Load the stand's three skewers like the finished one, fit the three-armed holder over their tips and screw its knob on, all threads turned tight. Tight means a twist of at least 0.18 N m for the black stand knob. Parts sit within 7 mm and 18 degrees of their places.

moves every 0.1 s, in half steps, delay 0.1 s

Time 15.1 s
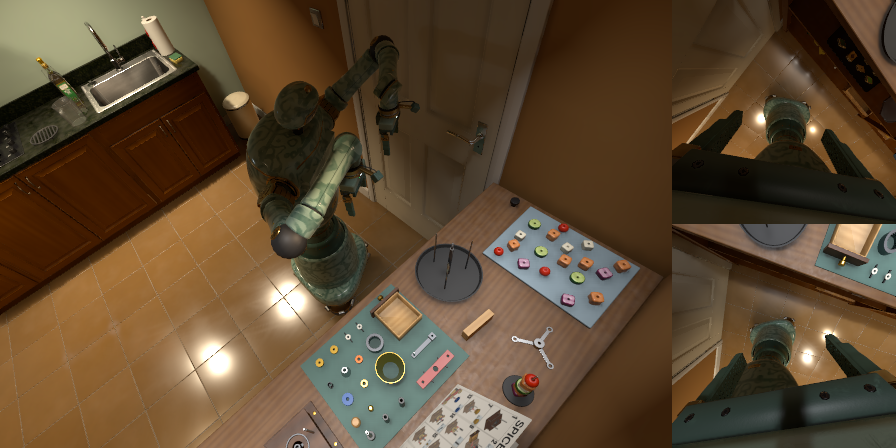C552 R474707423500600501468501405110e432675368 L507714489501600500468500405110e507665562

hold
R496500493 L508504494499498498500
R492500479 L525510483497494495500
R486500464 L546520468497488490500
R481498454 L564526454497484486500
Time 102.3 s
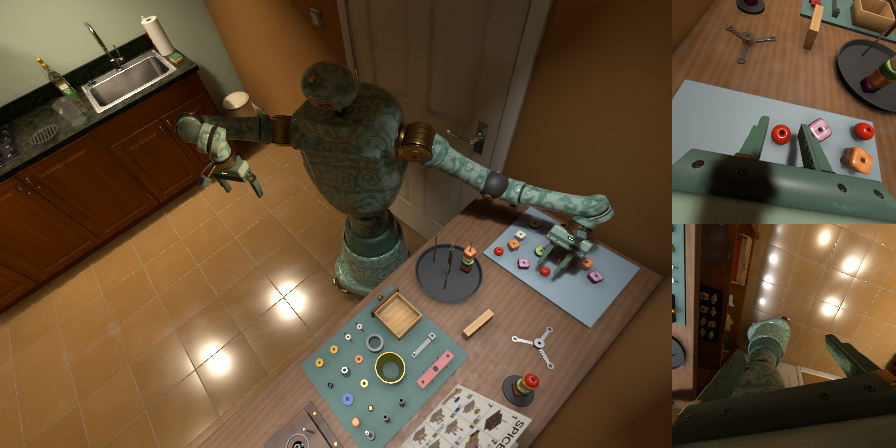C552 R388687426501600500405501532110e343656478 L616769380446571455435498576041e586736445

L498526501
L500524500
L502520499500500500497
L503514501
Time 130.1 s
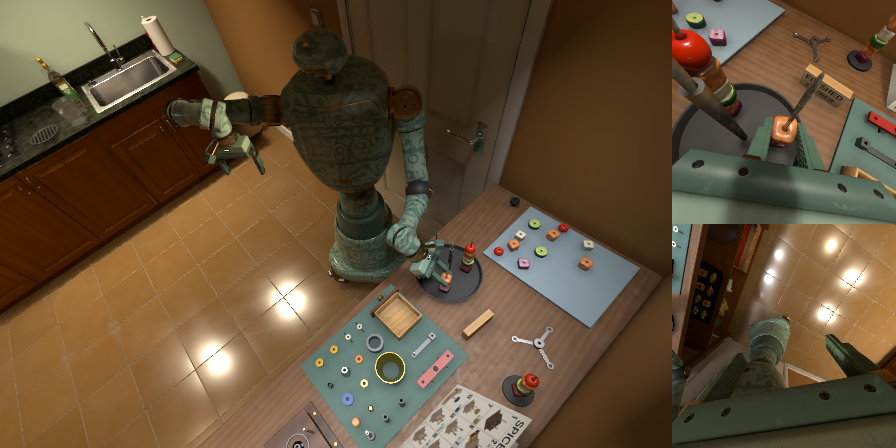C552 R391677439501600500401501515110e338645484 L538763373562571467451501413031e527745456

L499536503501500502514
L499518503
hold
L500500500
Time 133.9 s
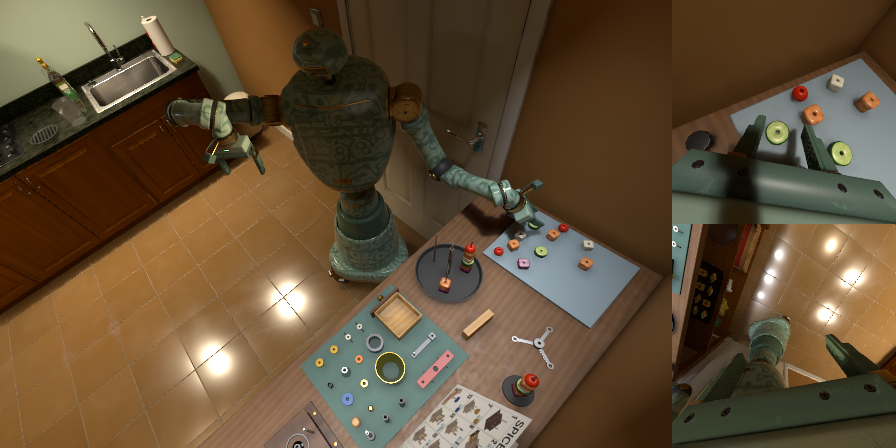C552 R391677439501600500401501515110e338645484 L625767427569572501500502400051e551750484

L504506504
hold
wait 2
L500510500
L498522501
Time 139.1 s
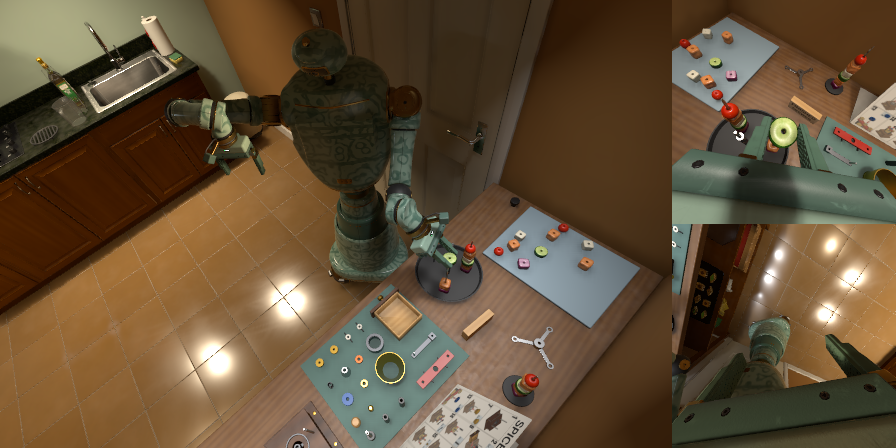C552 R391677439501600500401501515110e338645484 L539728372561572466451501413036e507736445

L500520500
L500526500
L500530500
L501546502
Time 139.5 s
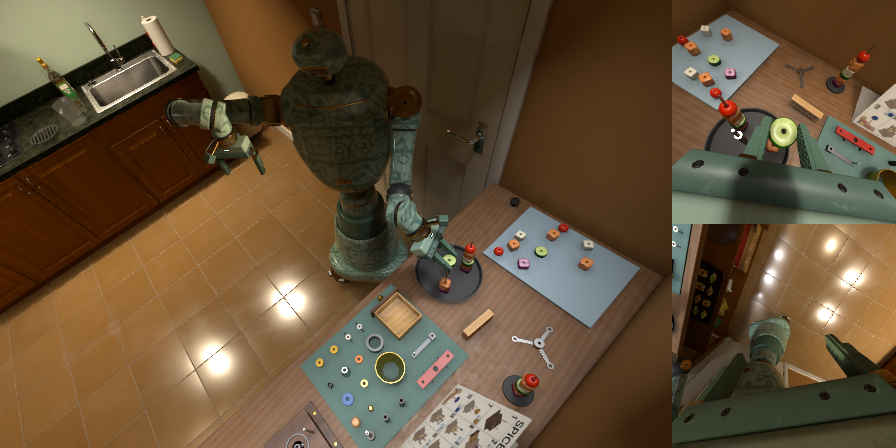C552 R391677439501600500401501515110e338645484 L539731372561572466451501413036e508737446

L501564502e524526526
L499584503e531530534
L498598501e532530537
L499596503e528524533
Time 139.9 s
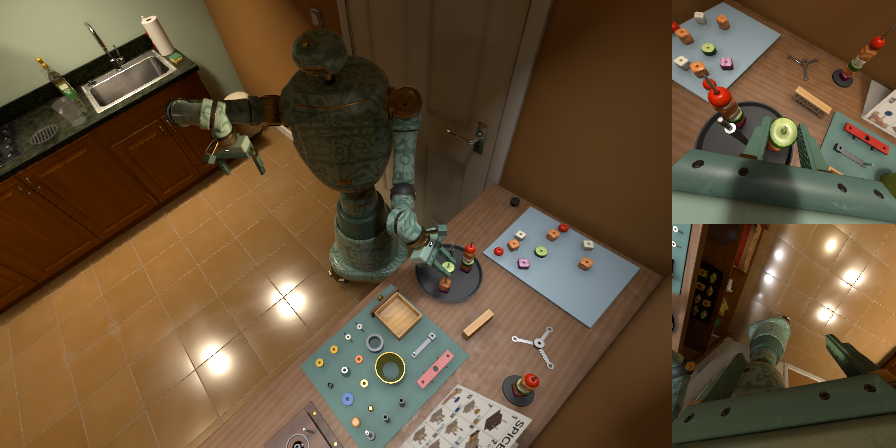C552 R391677439501600500401501515110e338645484 L539744372561571467451501413036e513742452

L501582502e523518527
L500558500e515512517
L500538500501500502514e512506510
L498518501
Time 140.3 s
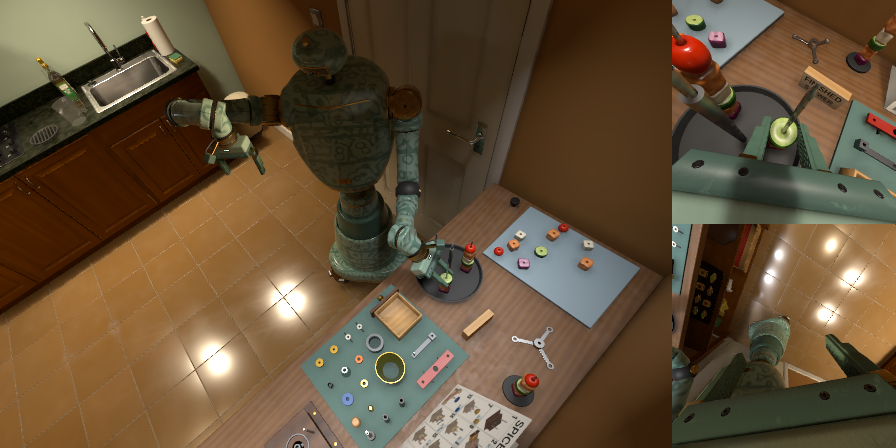C552 R391678439501600500401501515110e338645484 L539762372562571467451501413036e517747458

L499506503
hold
hold
hold
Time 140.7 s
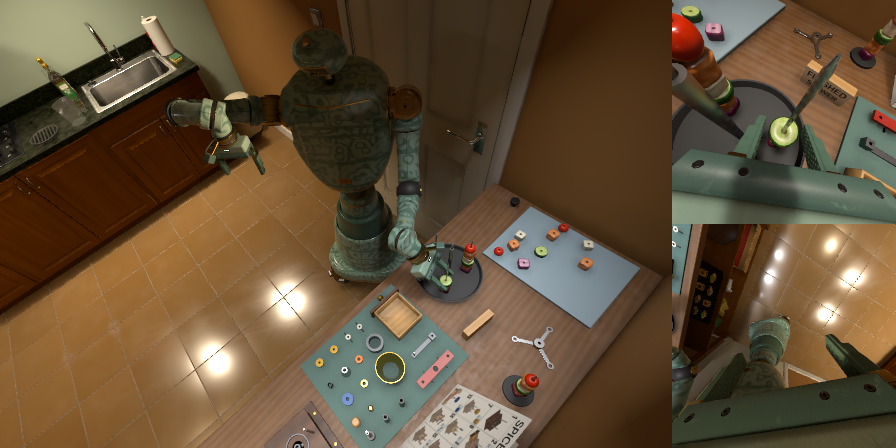C552 R391677439501600500401501515110e338645484 L538764372561572467451501413050e518747458

L488482508
L476464514
L468440516499500498500
L469420514499498498500
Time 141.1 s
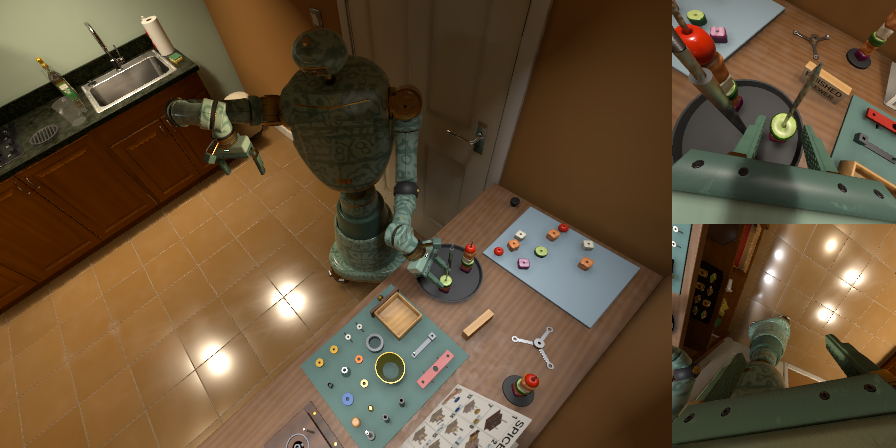C552 R391677439501600500401501515110e338645484 L535759374561572467451501413050e515747458

L482402505499494498500
L503394496501492497497e467462452
L531396491499492498500e490460445
L555410490499492498497e510462448
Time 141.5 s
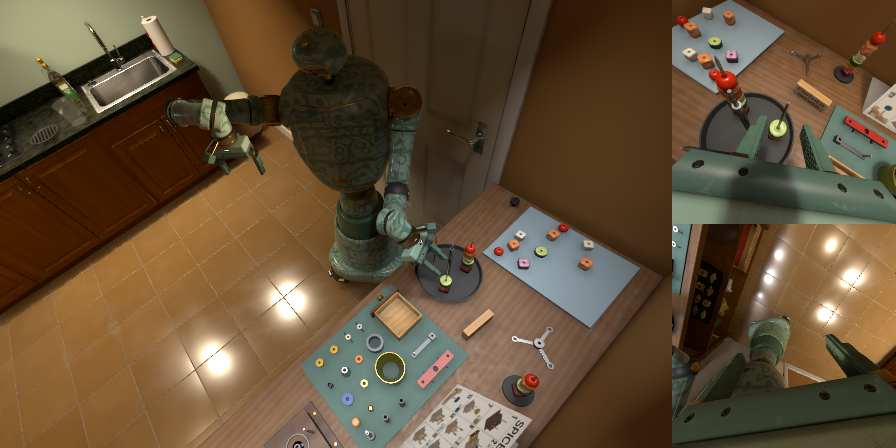C552 R391678439501600500401501515110e338645484 L532742375563571468454501411047e506742452

L581434492499490498500
L597456498499490498497
L608480501499492498500
L612496504500494500497e572498491
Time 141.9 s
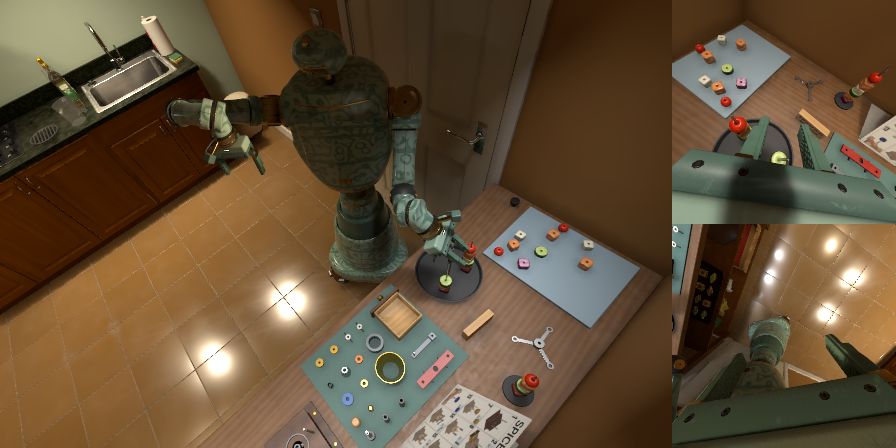C552 R391677439501600500401501515110e338645484 L550727373565571473460501408041e511735443

L612508508500494500500e577502501
L608516510500494500500e576504509
L607524513500494500500e575506516
L607528516500494500500e573506519
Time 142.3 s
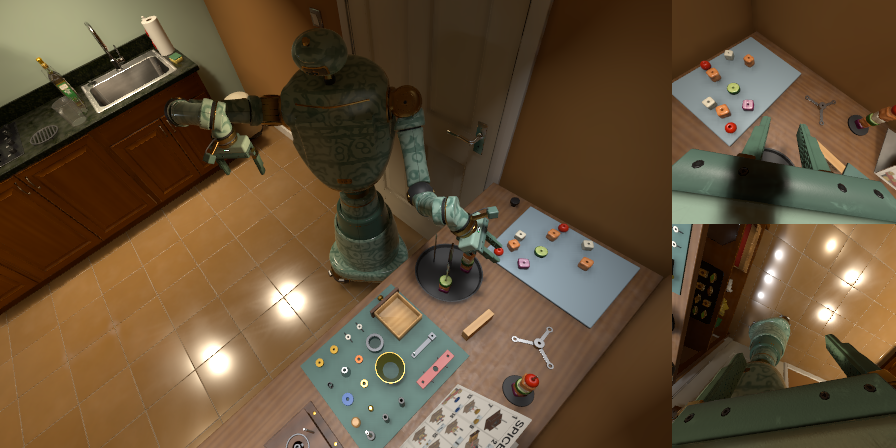C552 R391677439501600500401501515110e338645484 L574729374566571476464502407038e526735443

L606532518500494500500e571506525
L602534520500496500500e571504529
L601538523500496500500e570502532
L601540523498496501500e566500534
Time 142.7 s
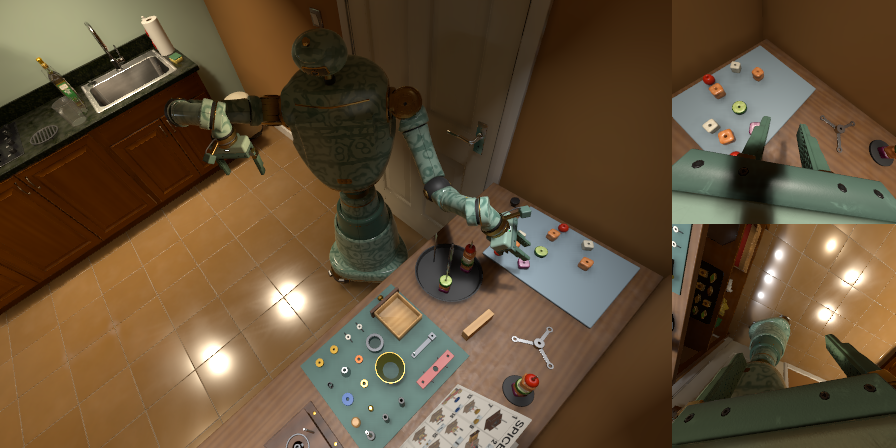C552 R391677438501600500401501515110e338645484 L596737378567571479468502405038e541736447

L600542525499496503500e565498535
L597544527501496502500e563494535
L596546530500496500500e559492537
L594546531500496500500e555488537
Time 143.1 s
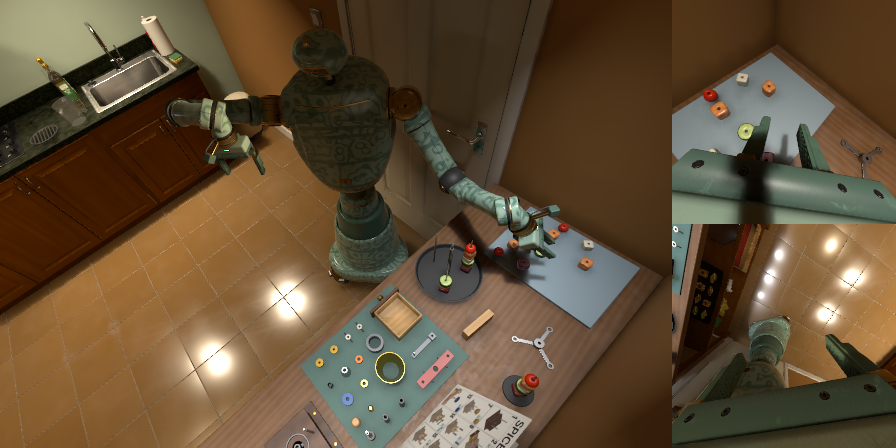C552 R391677439501600500401501515110e338645484 L616746383567572481471502404038e555735454

L593548533500496500500
L592548536500496500500
L591550539498496501500
L590550540498496501500
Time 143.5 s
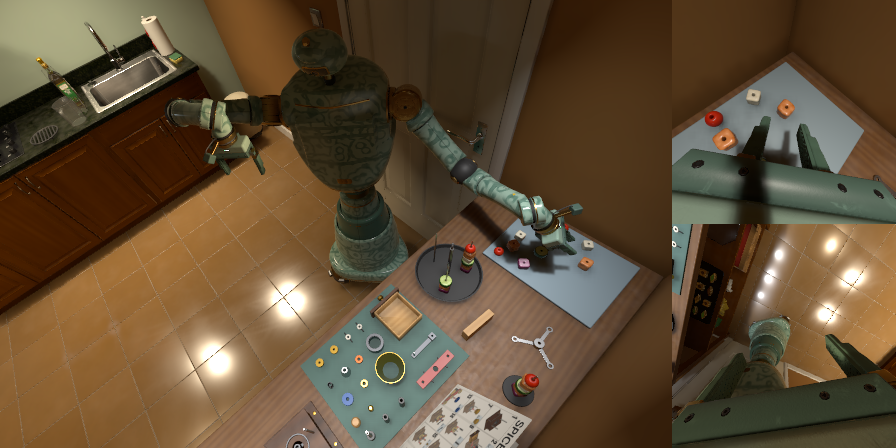C552 R391677439501600500401501515110e338645484 L636756390567572484475502403038e566732461

L584550542500496500500
L578546539
L558536531499498498500
L540524522
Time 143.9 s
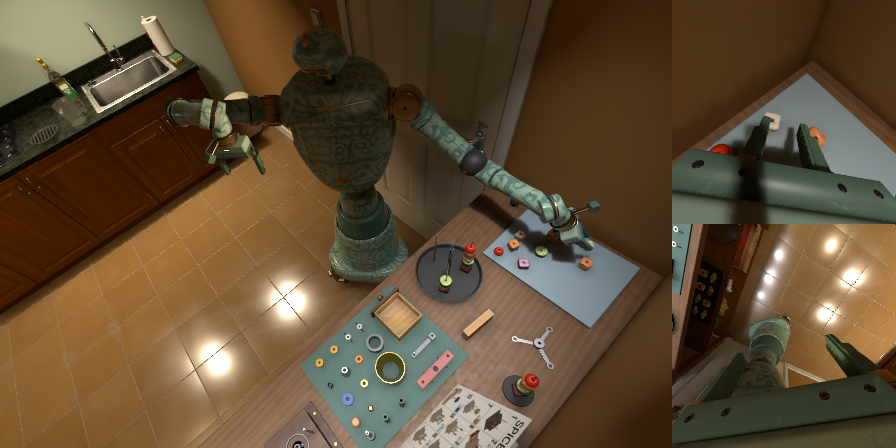C552 R391677439501600500401501515110e338645484 L652765398567573485477501403038e574727465

L519514511
L506504504
hold
hold
hold
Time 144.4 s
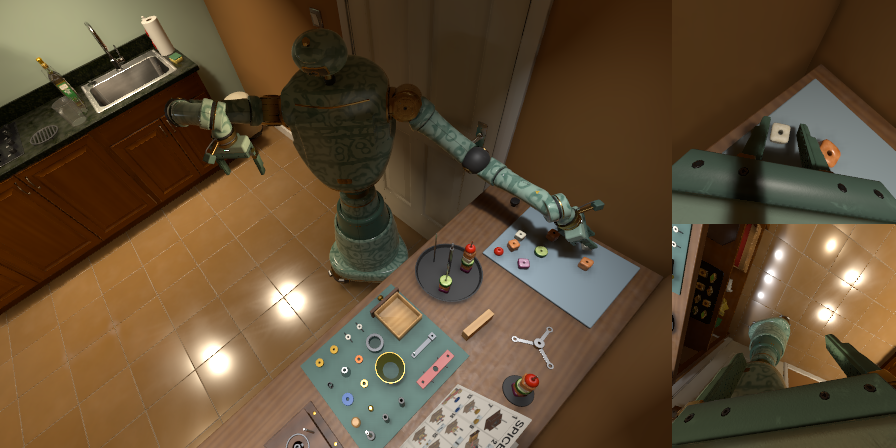C552 R391677439501600500401501515110e338645484 L658769401568572485477501403038e576725466

L501514502500498500500
L502528504502498499500
L501534502
L500530500500500500497
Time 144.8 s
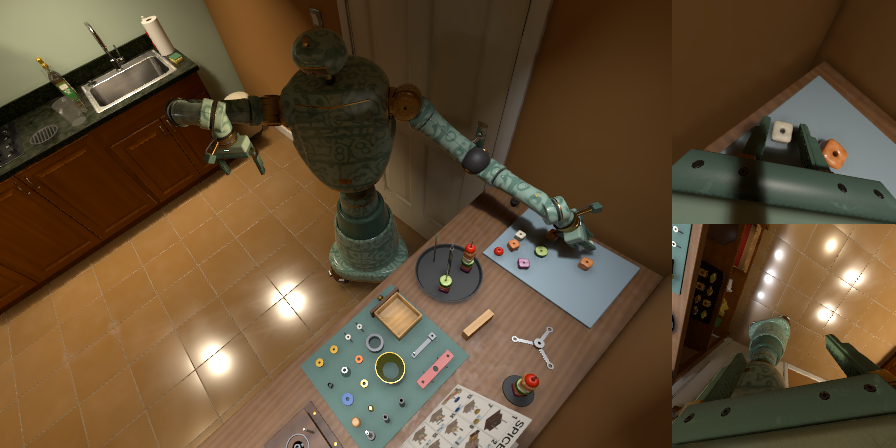C552 R391677439501600500401501515110e338645484 L658772401568572486478502402038e576725465

L500518500500500500496
L501508502500500500497
hold
L500500500500500500497
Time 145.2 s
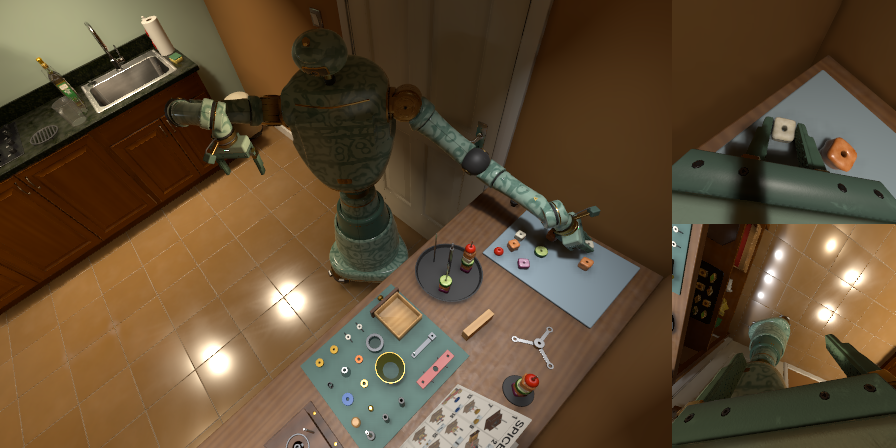C552 R391677439501600500401501515110e338645484 L658776401568572486478502402032e575725464

hold
L500498500500500500497
hold
L499494503
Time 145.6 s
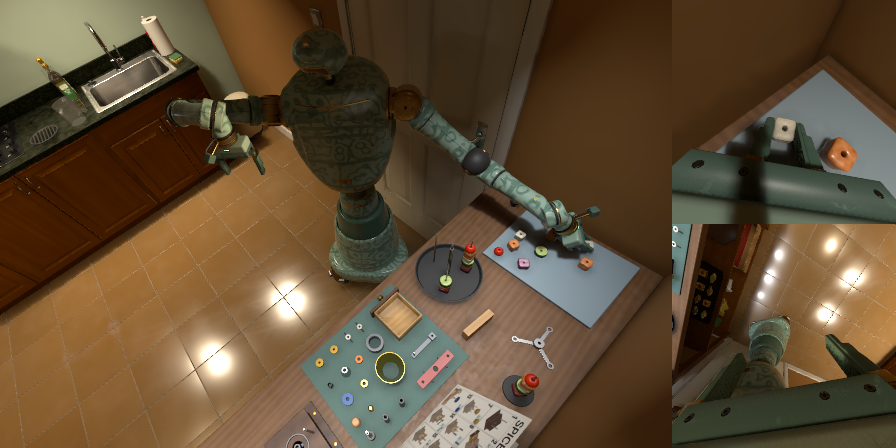C552 R391677439501600500401501515110e338645484 L658776401568572486478502402027e575725464

L499474503500500500497
L496452500
L480430497500504500500e505508522
L458422492500508500500
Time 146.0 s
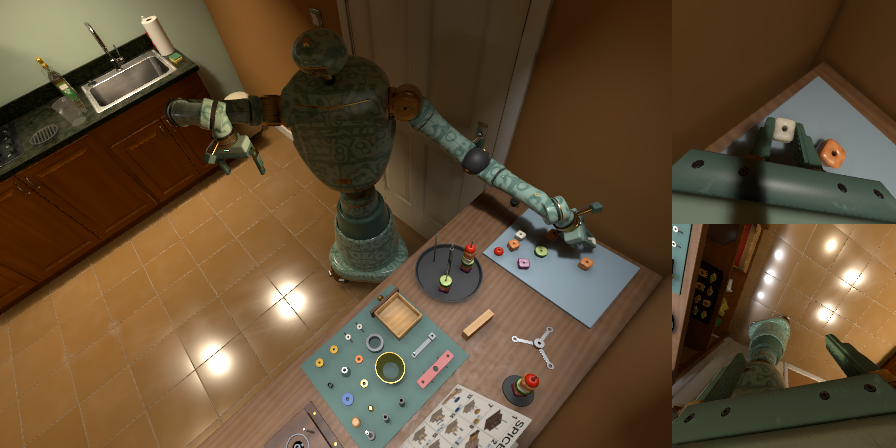C552 R391677439501600500401501515110e338645484 L657769401568572486478502402026e576725465

L430432486500510500500
L408448482500508500500
L395456479499508498500
L395460479499508498500
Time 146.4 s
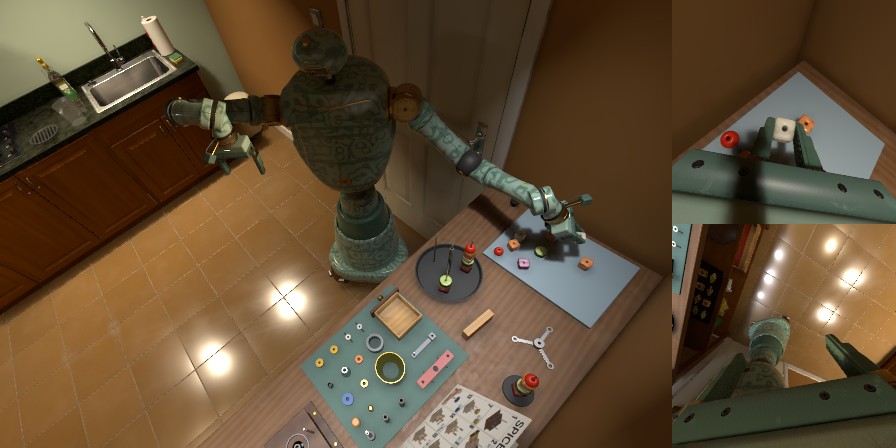C552 R391677439501600500401501515110e338645484 L644757398567572482472502404026e572732469

L393462480500508500500e451532487
L393464478500506500500e450526481
L392464476500506500500
L393466478500506500500
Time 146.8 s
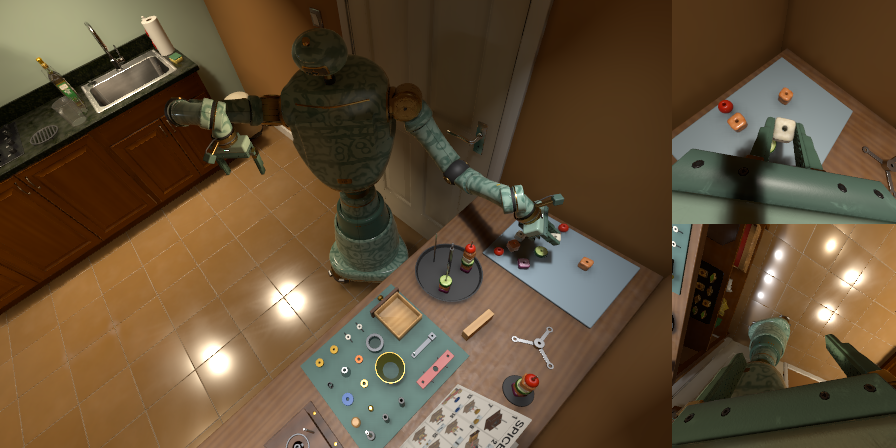C552 R391677439501600500401501515110e338645484 L620748393567571477467501406026e562739467

L392466476500506500500
L392468476502506499500
L391468475500508500500e433508465
L391470475500506500500e435504465
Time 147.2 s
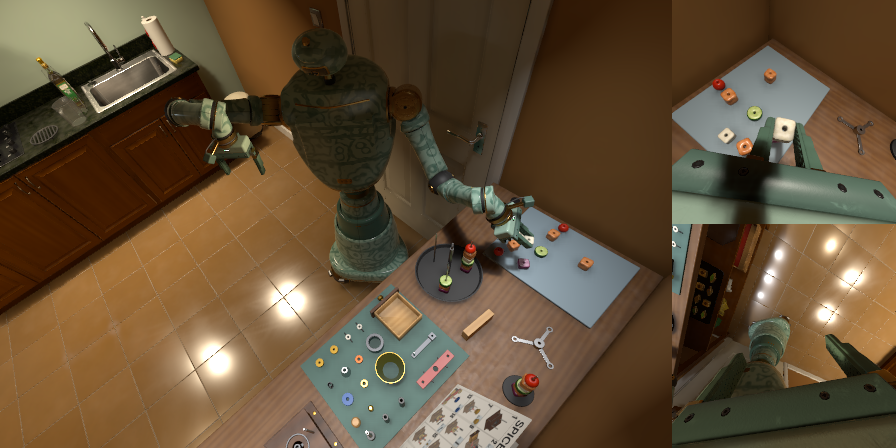C552 R391677439501600500401501515110e338645484 L598741389566571474462502407026e548743460

L391470475500506500500e430500464
L390470473500506500500e426494464
L390470473500506500500e425490466
L393472474501506502500e426486470
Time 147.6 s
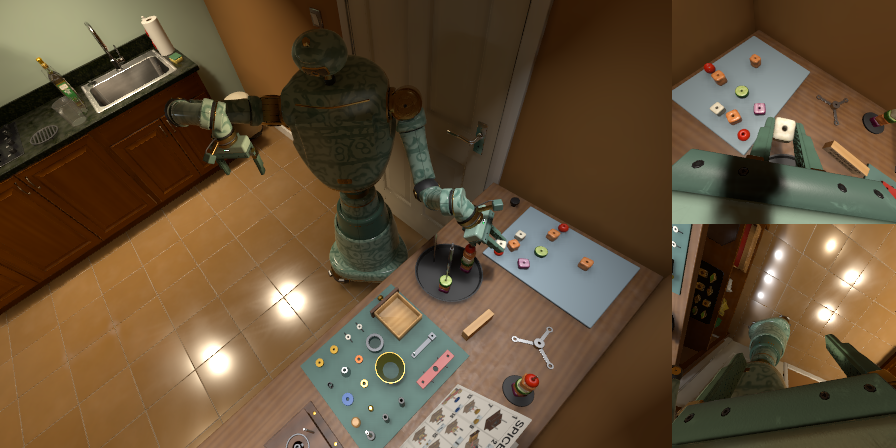C552 R391677438501600500401501515110e338645484 L575735383565571471458501409026e533743454

L394474473501506502500e427482472
L395476470501506502500e431480474
L397480469501506502500e435478477
L406482469501506502500e443478480
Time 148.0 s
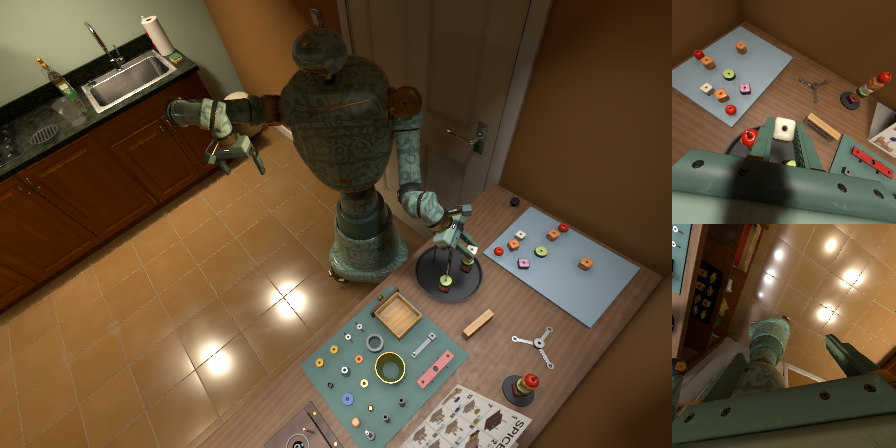C552 R391677439501600500401501515110e338645484 L555730378563571469454502411026e518740448

L428488474
L452494481501504502500
L477498489
L494498496
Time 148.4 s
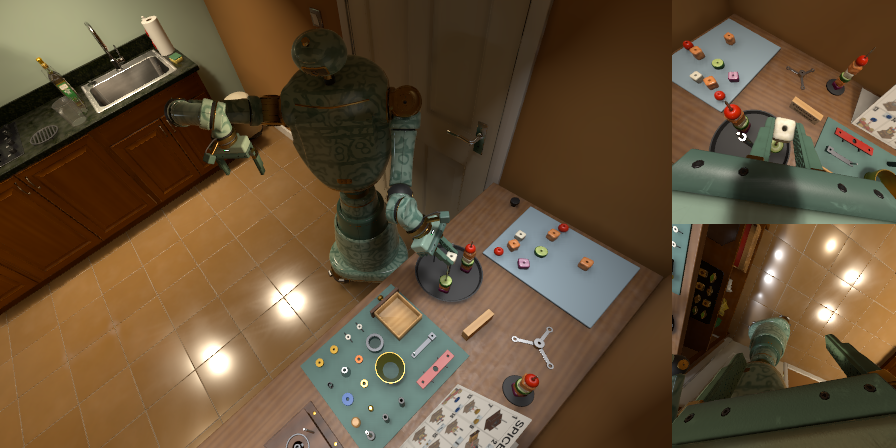C552 R391678438501600500401501515110e338645484 L539727373561572467451502413026e509736444

hold
hold
hold
L499510503
L499520503
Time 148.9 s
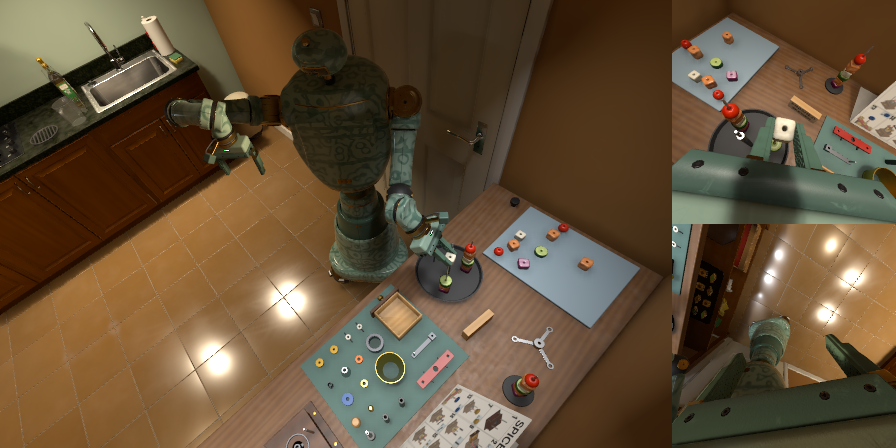C552 R391677439501600500401501515110e338645484 L538727372561572467451502413026e508735444

L499526503
L501526502
L501538502
L500552500
